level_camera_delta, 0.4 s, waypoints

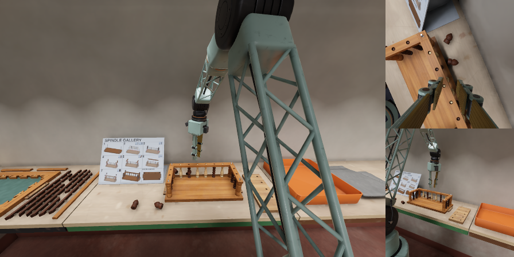R 26 451 733, -5 100 -1, 49 4 87, 37. Base. Head -21 20. Camera 1482, 0 34 94, 100 0 0

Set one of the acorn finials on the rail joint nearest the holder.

R477503515496534498500
